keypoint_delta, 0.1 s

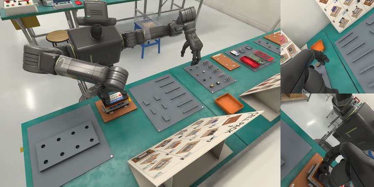R -142 554 448, 0 100 0, -64 0 77, 31, tips 15 23 125, 23 70 125, 6 70 125, -10 40 66, -22 39 60. L 291 492 701, 0 100 0, -51 0 86, 74, tips 15 -2 124, 24 -91 126, 7 -91 125, -10 -40 66, -21 -39 59. Base. Camera 639, 4 75 66, 100 -5 0

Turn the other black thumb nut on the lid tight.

R500500498517500516483500486t500500500r500500500l500500500 L500500499503500497498500505t500500500i500500500m500501500l500500500 B500500500
